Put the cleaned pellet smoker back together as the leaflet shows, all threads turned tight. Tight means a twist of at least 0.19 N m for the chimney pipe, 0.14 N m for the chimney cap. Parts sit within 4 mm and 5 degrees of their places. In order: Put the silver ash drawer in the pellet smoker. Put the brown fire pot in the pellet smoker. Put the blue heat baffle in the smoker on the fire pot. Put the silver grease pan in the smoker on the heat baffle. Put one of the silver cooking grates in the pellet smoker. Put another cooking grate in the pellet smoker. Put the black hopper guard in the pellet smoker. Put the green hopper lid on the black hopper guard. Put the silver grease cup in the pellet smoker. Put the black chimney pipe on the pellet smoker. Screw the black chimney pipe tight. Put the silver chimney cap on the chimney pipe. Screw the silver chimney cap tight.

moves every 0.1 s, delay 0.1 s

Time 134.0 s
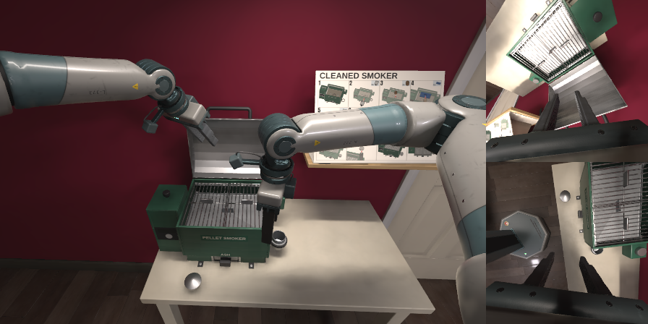C534 R516615345500600500531500595062e600544346 L472585408531582548416500554039e400517307 E482534

L491499490500498500500 B506499494
L489499487 B507499493
L486498485500498500500 B509499492
L485498483500497500500 B510498490
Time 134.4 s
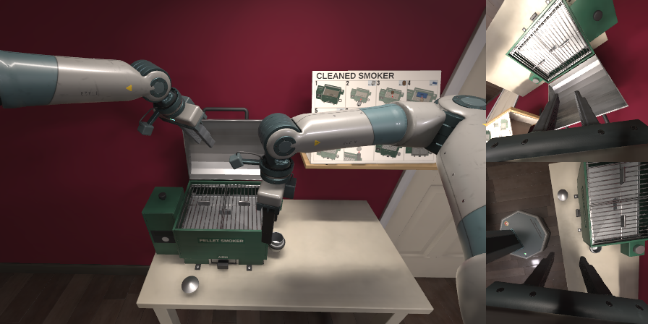C534 R516615345500600500531500595062e600544346 L470585405530582549415500552039e398516305 E482534

L484499482500497500500 B511498489
L482499480500497500500 B511498488
L481499478500497500500 B512498488
L479499475500496500500 B513498487
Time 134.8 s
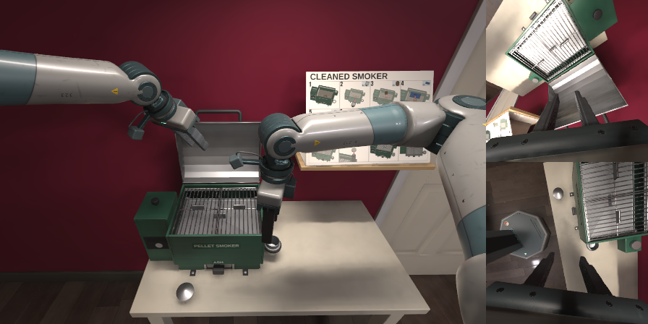C534 R516615345500600500531500595062e600544346 L465585400529582550413500550039e393513301 E482534

L479498474500496500500 B515498486
L478499473500496500500 B515498485
L477500472499496500500 B516497484
L477499471499496500500 B516497484
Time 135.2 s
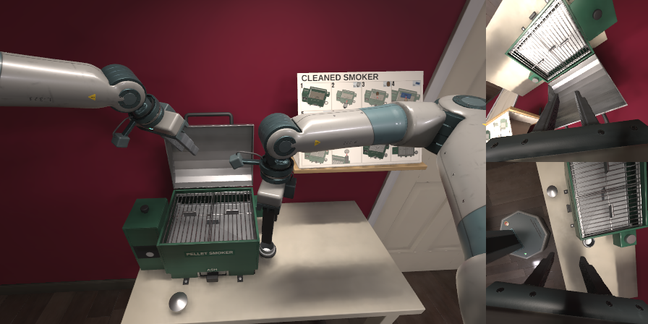C534 R516615345500600500531500595062e601544346 L459585393527582551411500546039e386509296 E482534

L477499469499496500500e482488478 B517497483
L477499468500496500500e482488477 B517497483
L477499467500495500500 B517497483
L477499467500495500500 B517497483
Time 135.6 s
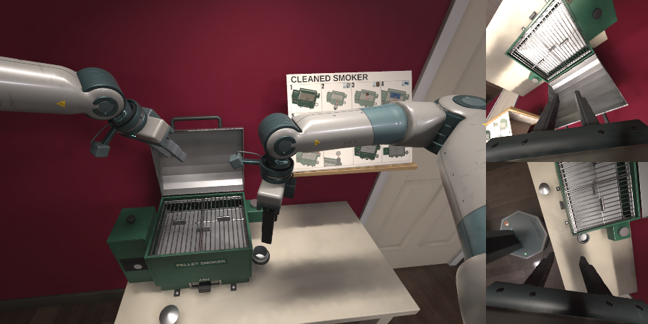C534 R516615345500600500531500595062e600544346 L451585384524582552409500542039e380505288 E482534

L477499466500495500500 B517497482
R500499499 L477499466500496500500 B517497482
L478500466499496500500 B517497483
L479499466499496501500 B517497483
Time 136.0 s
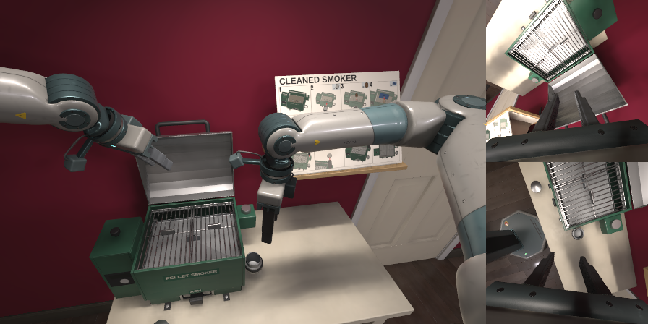C534 R516615345500600500531500595062e601544346 L444584374522581554407500537039e373501280 E482534

L480499467499495500500e484494476 B517497483
L481499467500495500500e485494476 B517498484
L482499468500495500500 B516498485
L482500468500496500500 B515498485
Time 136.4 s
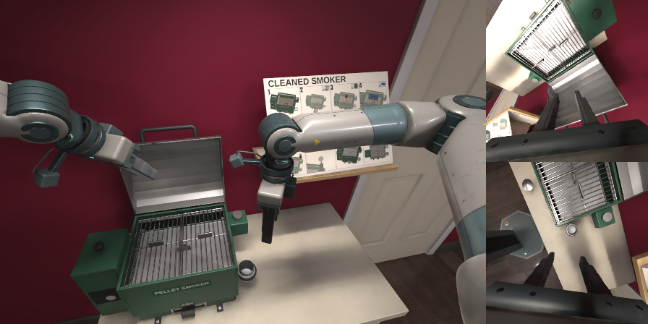C534 R516615345500600500531500595062e601544346 L437584364519582554405500533039e367499271 E482534

L483499470500496500500 B514497485
L485499471 B514497486
L486499473499496500500 B513498487
L488500474e490499481 B512498488
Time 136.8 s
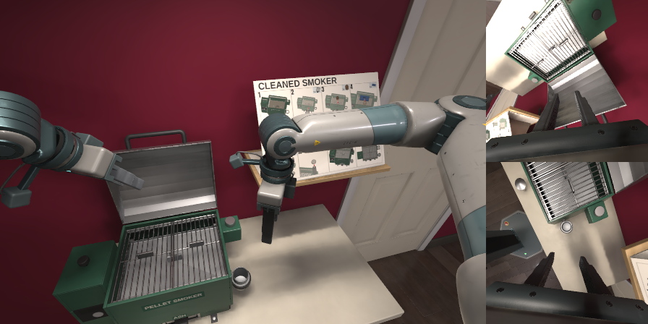C534 R516615345500600500531500595062e601544347 L432585356517581556404500529039e362499265 E482534

L488500476499497500500 B511498489
L489499477500497501500 B510498490
L491499480 B509499491
L492499482500498500500 B507499492
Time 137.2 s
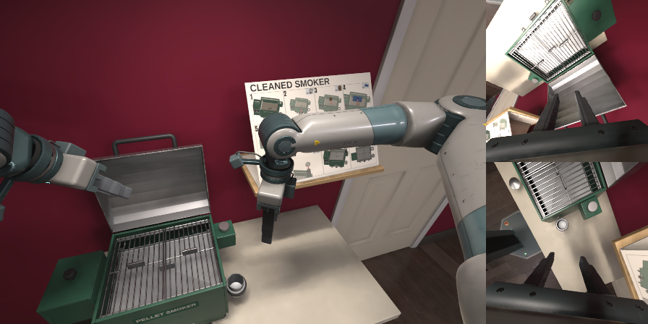C534 R516615345500600500531500595062e601544346 L428585348515582556403500525039e358499257 E482534

L494499485500498500500 B506499494
L495500487 B505499495
L496499490 B504500496
L497500493500499500500 B503500497
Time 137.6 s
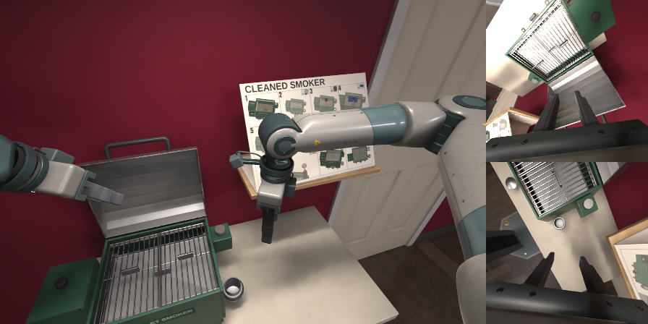C534 R516615345500600500531500595062e601544346 L426585343513582556403500523039e356499253 E482534

L498499495
L499499496
hold
hold
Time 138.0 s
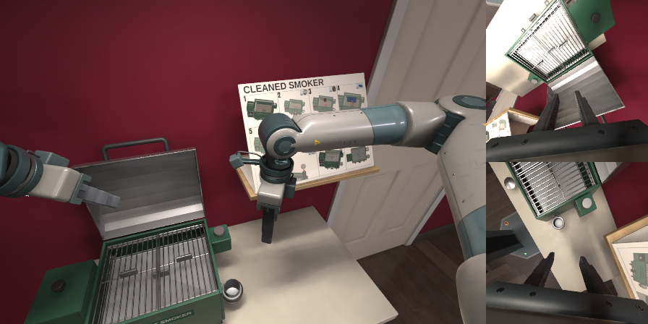C534 R516615345500600500531500595062e601544346 L424585341513582556402500522039e355500251 E482534

L501499499
hold
hold
hold
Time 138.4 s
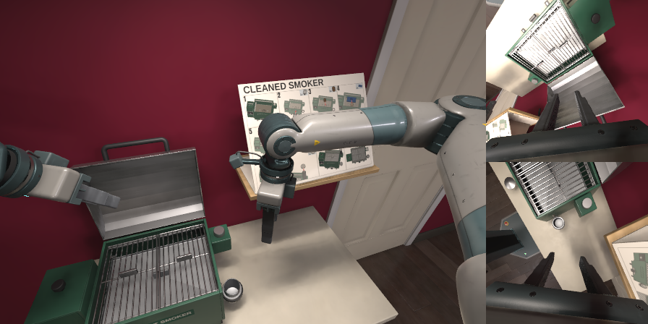C534 R516615346500600500531500595062e601544346 L424585341513582556402500522039e355500251 E482534

hold
E510507
E535525
E567547
E593565
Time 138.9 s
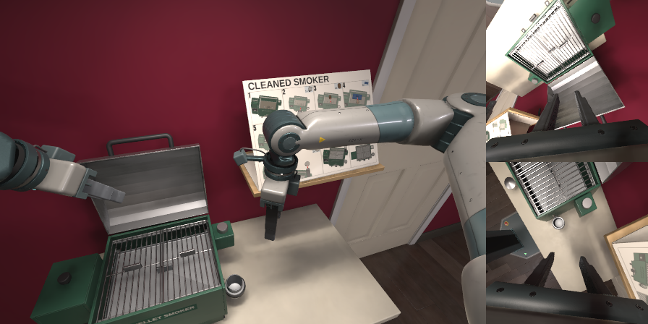C536 R520614345500600500534500594062e605543343 L429584344515582556403500526039e356499257 E484536

E601571
E587561
E556539
hold
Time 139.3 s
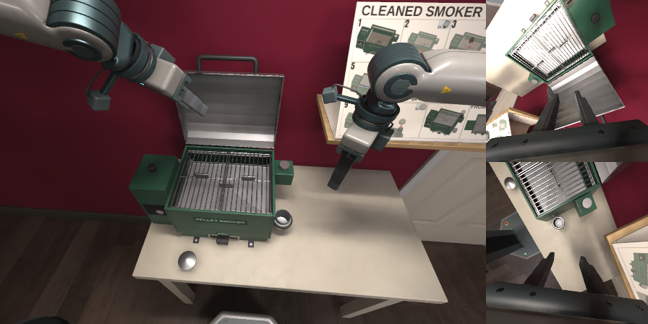C549 R558610334500600500564500577062e637539303 L471580363532582547417500556039e373495306 E504549

hold
hold
hold
hold
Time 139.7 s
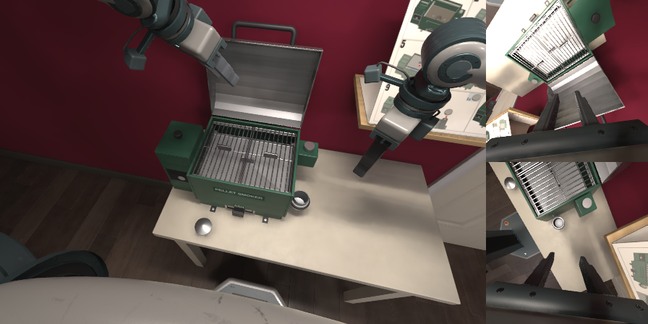C555 R571608326500600500574500567062e645537284 L490578367539582542426500568039e385493324 E512555

hold
L494509505500503500486e489522507
L487520512499506500500e476544511
L478534520498511499500e465561510
L472543526498515498500e461568506
L468548529498519497500e461568500
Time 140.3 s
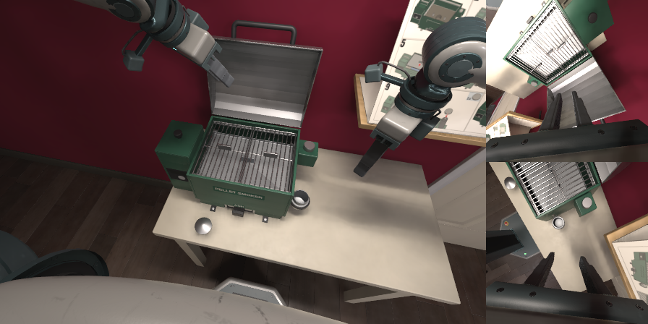C555 R571608326500600501574500567062e645537285 L487583371541582539430501571025e379503326 E512555

L467550529499521497500
L468548528500523496500
L470546527500523495500
L471544526501523494500
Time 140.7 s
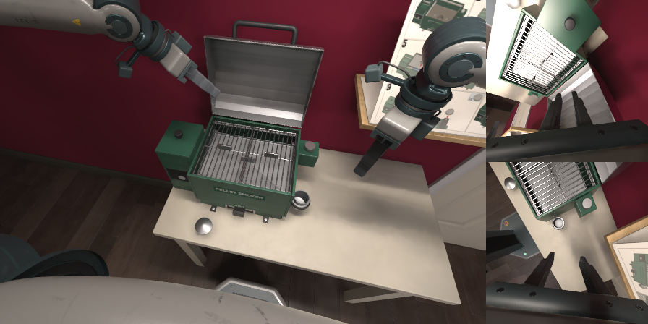C555 R571608326500600500574500567062e646537284 L478598380551582527447505585025e369522326 E512555

L473543526502523493500
L474542526503523492500
L476542527503523492500
L480542528504523491500
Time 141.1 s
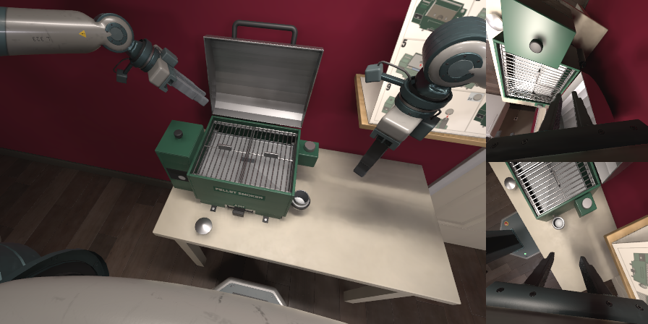C555 R571608326500600501574500567062e645537284 L470611387560578515467507594025e364538326 E512555

L485542530504522490500
L491544533505521489500
L497545535505520488500
L502543534505517489500
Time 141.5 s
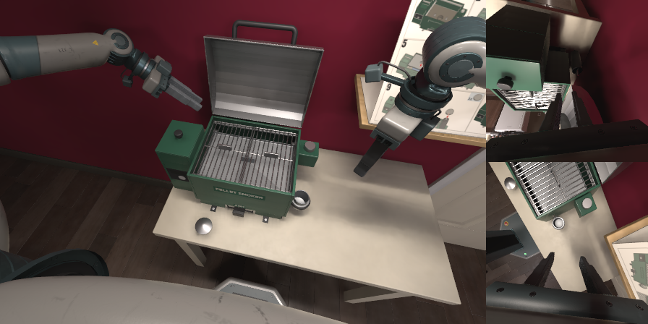C555 R571608326500600501574499567062e646537284 L463626398571571499495506600025e370554331 E512555

L506538530504513491500
L508529523504509494500
L508521516503506496500
L506512509
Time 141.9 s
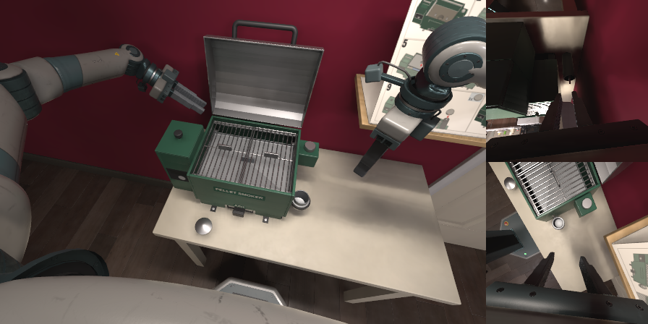C555 R571608325500600500574500567062e645537284 L464639408577563489513502599025e384569339 E512555

hold
hold
hold
hold
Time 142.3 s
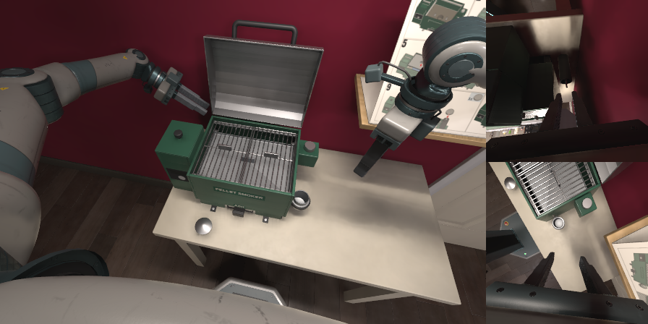C555 R571608325500600500574500567062e645537284 L465643411578561488515500599025e389572342 E512555

hold
hold
L501498499
L502498498
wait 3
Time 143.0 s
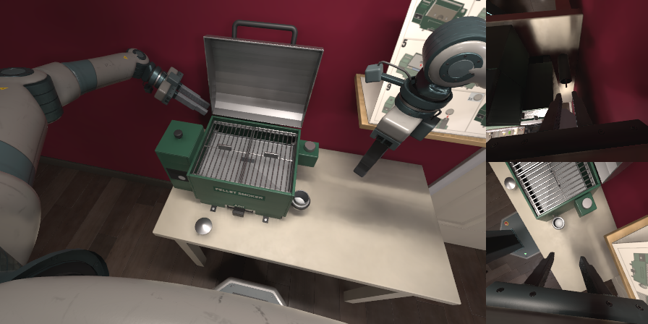C555 R571608326500600500574500567062e645537284 L466643411578562488515500599025e389572342 E512555

L512508497e511503505
L524518495
L539529493
L546536492
L544534492
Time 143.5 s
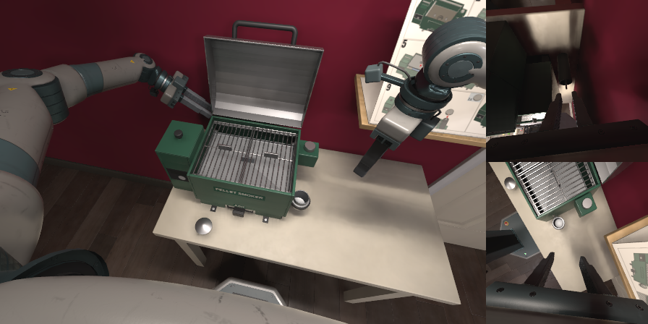C555 R571608326500600500574500567062e646537284 L471647410578562488515500599025e393574343 E512555

L537528493
L523517495
hold
L504502498
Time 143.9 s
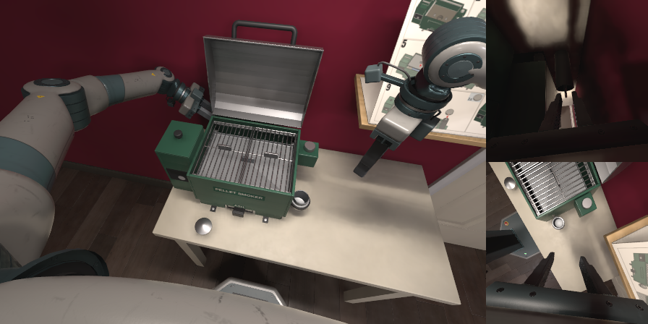C555 R571608325500600500574500567062e645537284 L483657408578562487516500599025e400580344 E512555

hold
hold
hold
L500499499500500500475
hold
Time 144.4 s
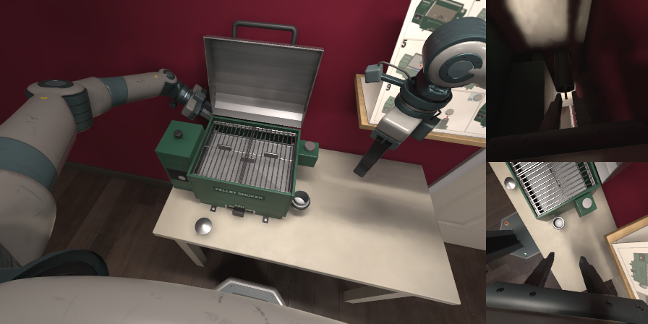C555 R571608326500600500574500567062e645537284 L485658408578562488515500599025e401581345 E512555

hold
hold
L495496499
L486491500
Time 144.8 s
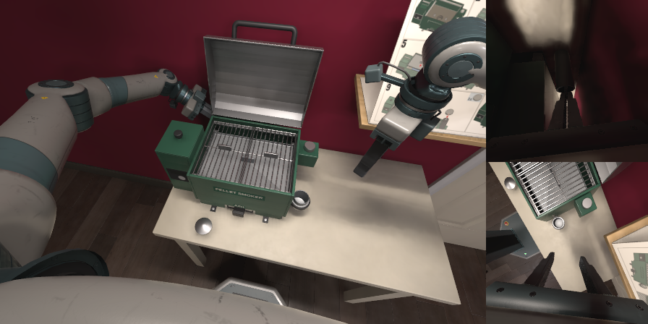C555 R571608326500600500574500567062e645537284 L485658408578562488515500599004e401581345 E512555

L472489501
L458490501
L447494502
L442497502
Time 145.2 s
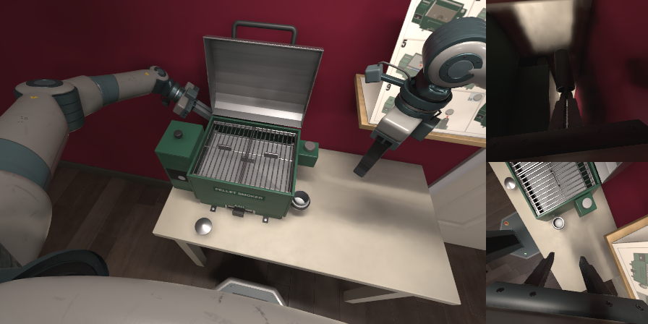C555 R571608325500600500574500567062e645537284 L476656408578562488515500599004e397579343 E512555

L448500502
L461506500
L476508499
hold
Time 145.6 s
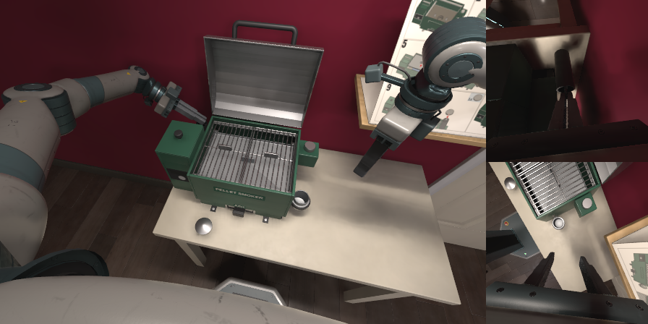C555 R571608326500600500574500567062e646537284 L461656410578561488515500599004e392580341 E512555

hold
hold
L500499498
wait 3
L500499499501500500514
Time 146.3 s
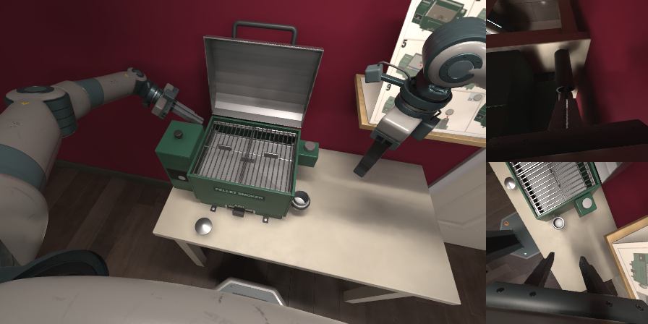C555 R571608325500600500574500567062e645537284 L458658410578562488515500599004e393581341 E512555

hold
hold
L500499498500500500500
R493503497500500500526 L495495499
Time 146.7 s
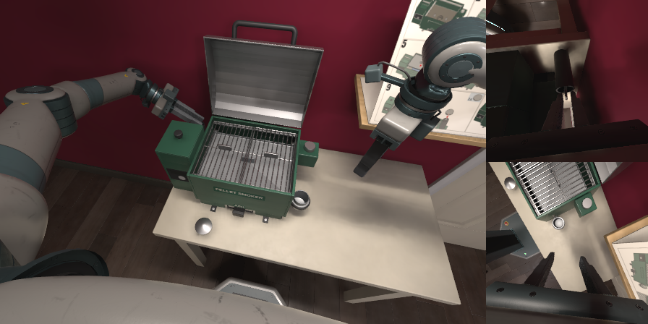C555 R571608326500600500574500567062e645537284 L458658410578562488515499599018e392581340 E512555

R480508494501501500500 L487488500e500492503
R464516490502503501500 L481483501502502503500
R449522486503504501500 L481484500507505507500
R440526483504505501500 L489490498512509512500
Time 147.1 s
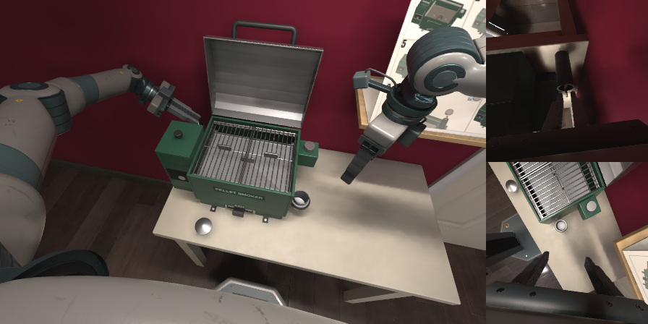C555 R565611324500600502575499566088e643538288 L454655410577563488516499599018e391579341 E512555

R435528481505505502500 L498496495516513517500
R434528480505506503500e451518548 L503500494518516520500
R434528479505507503500e446522548 L505502495518518522500
R434527478505507503500e441525547 L503502496517519523500
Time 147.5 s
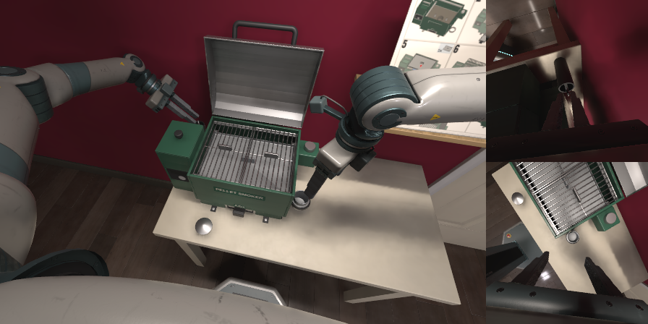C555 R547619319499600506578497562088e631543302 L453654409566575490528488595018e386571340 E512555

R434528478506508504500e436532543 L502502497516520523500
R434529479506508504500e433534540 L502501498515521523500
R434530480507509504500 L502500499513522524500
R436534483507509504500 L503501499512522524500
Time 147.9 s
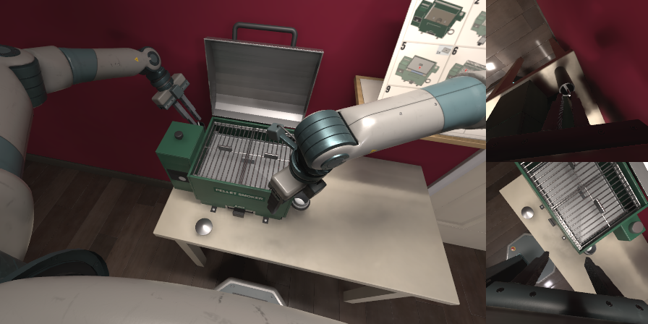C555 R524630313497599513584496554088e611552317 L454656409540591494555482582018e388562343 E512555

R437536487507509505500 L503500501510522524500
R439540491507509505500 L503500501508521522500
R440544495507509505500e439550508 L503499502506519520500
R441546498507509505500e441547503 L503498501504516517540
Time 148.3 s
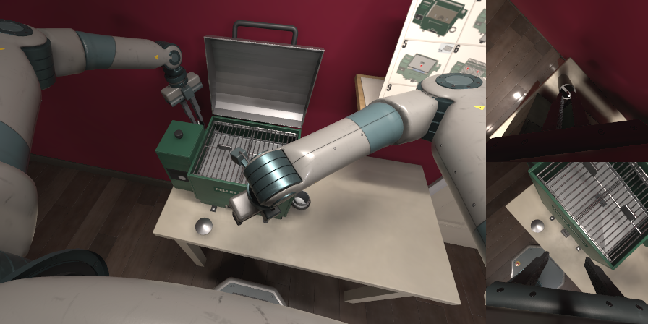C555 R504642309495598520589496545088e588566326 L455656409515599498576490564018e396554348 E512555

R442547501506508505500 L503498501503512513540
R443548502506508505500 L502499500502508509540
R444548502506507505500 L502499500501504505540
R448545502505506504500 L502499499501502502540
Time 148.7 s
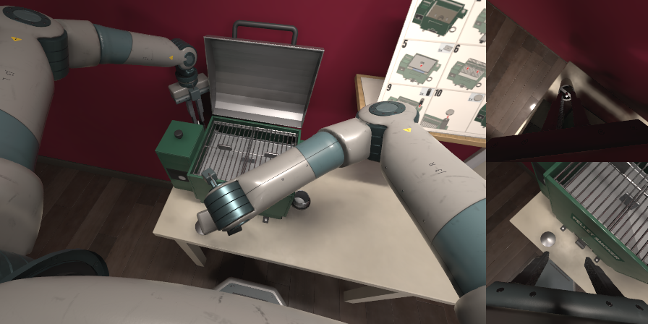C555 R485657310492596527593497536088e568581326 L455656410501600500584499554018e404551351 E512555

R453540502504505504500 L501499499500500501540
R462533502503504503500e468524489 L500499499500500500538
R472524502503503503500
R482516501
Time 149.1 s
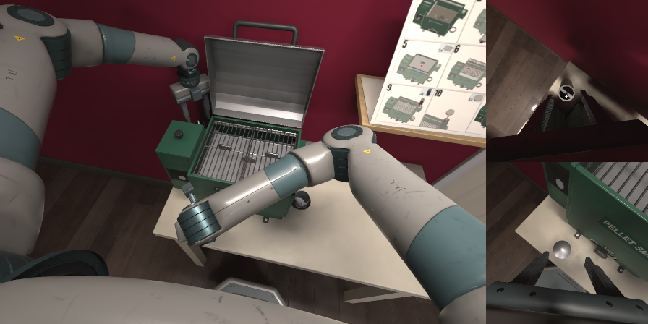C555 R471669311491595531595499531088e555593322 L456656410500600500585500553067e406551351 E512555

L501498498
hold
hold
hold
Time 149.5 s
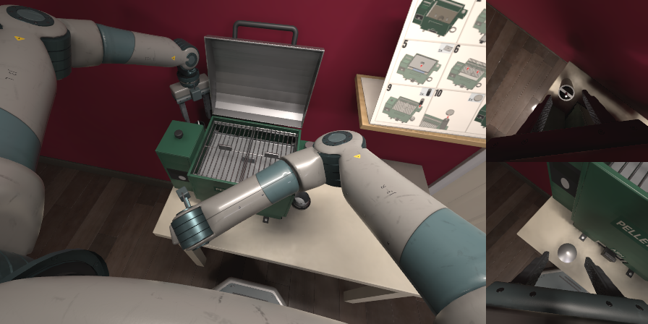C555 R467673311490594533596500529088e550596320 L456656410500600500585500553074e406551351 E512555

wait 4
R502500499
hold
hold
hold
R501499499
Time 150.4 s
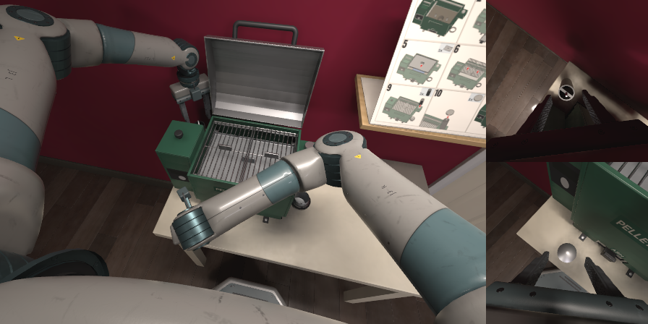C555 R467673311490594533596500530088e551596320 L456656410500600500585500553074e405551351 E512555

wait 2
R499513504 L500508499500498500500
R497526509 L500517500500495500500
R496536512 L500528500500494500500
R496534513500500500500 L500533500501494500500
R498524508 L500531500
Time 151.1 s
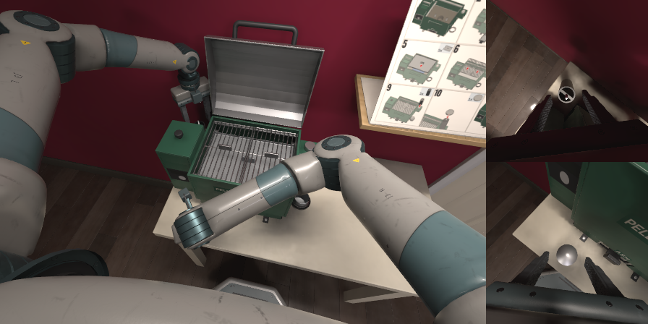C555 R466679314490594533596500529088e551599319 L455660410500600500583500556074e407554352 E512555

R499513504 L500525499
L501515499500499500500
hold
hold
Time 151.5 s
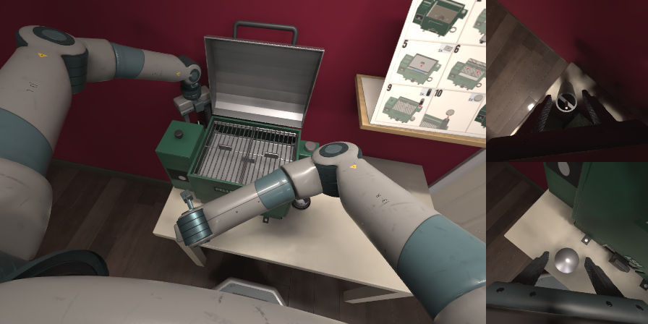C555 R466686316490594533596500529088e551602317 L455670410500600500581500559074e409560352 E512555

hold
L500499499
hold
L500499499501500500460
L500498498501500500460
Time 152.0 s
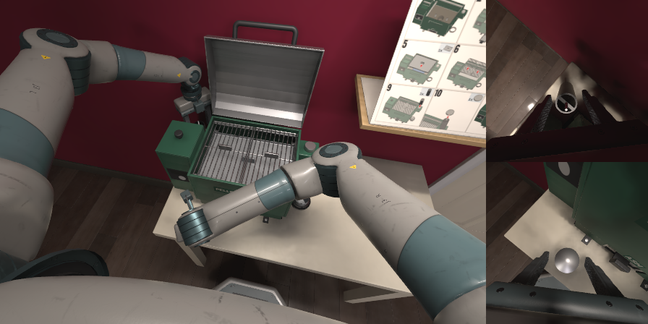C555 R466686316490594533596500529088e551602317 L455670410500600500581500559074e409560352 E512555

L500498498500500500460
L501498499500500500460
L501498499500500500490
L501498499500500500490
